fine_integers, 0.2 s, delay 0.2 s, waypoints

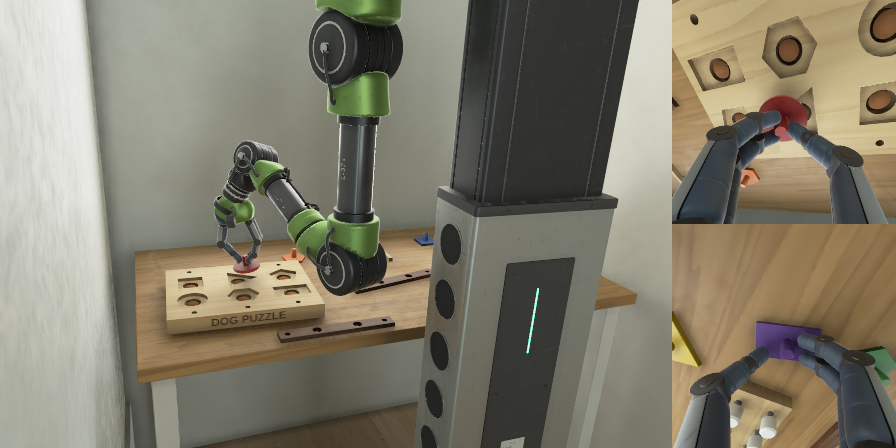R 413 -432 31, 0 0 -100, -82 -58 0, 31, tips 0 -25 146, 12 23 147, -12 24 147. L 378 368 96, 0 -17 -98, 32 93 -17, 6, tips 0 12 145, 12 -12 146, -12 -10 146. Base. Camera -799 534 563, 90 -30 -31, -30 -95 4
41251,-43211,3132,-27908,14422,-38,3114,0,-2484,14561,1151,2312,14699,-1152,2368,14706,37751,36827,9648,4998,30627,-2695,568,0,1179,14492,1151,-1184,14639,-1151,-1014,14627,0,0,0

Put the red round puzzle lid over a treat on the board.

41248,-43232,3125,-27948,14338,-44,3186,0,-2507,14556,1151,2381,14702,-1152,2378,14701,32551,46875,8648,2820,30991,-2897,0,0,620,14297,1152,-761,14469,-1151,-701,14504,-2,0,2
